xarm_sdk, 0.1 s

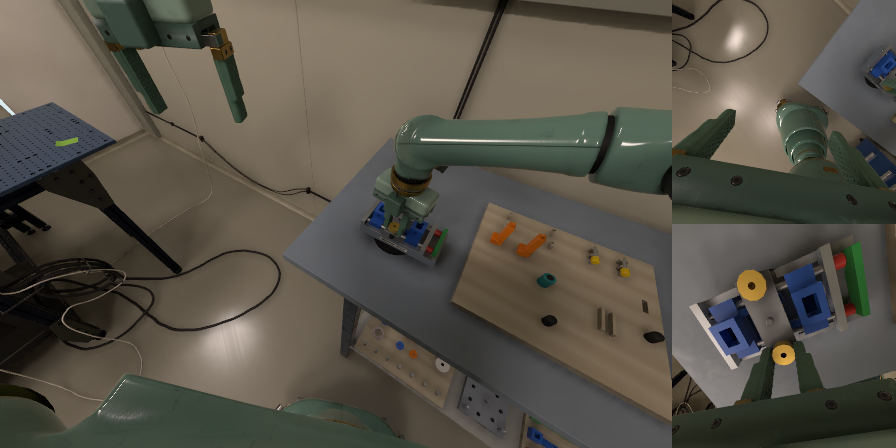R 513 -50 89, -1 0 -100, -52 -85 0, 24. L 444 259 358, 0 0 -100, 0 -100 0, 110. Base. Camera 162 15 514, 61 12 -78, 19 -98 0
right.set_servo_cartesian([512.5, -50.2, 88.8, -180.0, 0.4, -31.3])
right.set_gripper_position(188)
left.set_servo_cartesian([444.1, 259.2, 357.6, 180.0, -0.1, 0.0])
left.set_gripper_position(850)
base.move(0.0, 0.0, 0.0)

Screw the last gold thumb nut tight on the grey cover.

right.set_servo_cartesian([511.3, -51.4, 89.2, -180.0, 0.4, -31.7])
right.set_gripper_position(304)
left.set_servo_cartesian([443.8, 258.7, 357.8, 180.0, -0.1, 0.0])
base.move(0.0, -0.1, 0.0)
